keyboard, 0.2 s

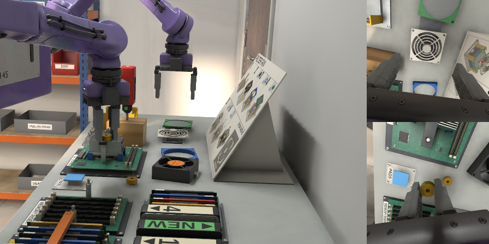R -163 304 1075, 0 100 0, 91 0 41, 24. L -14 278 1454, 0 100 0, 100 0 -2, 94. Base. Camera 415, 1 24 97, 100 -4 0

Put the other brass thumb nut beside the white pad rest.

R> d2 f20 s11 e21 x9
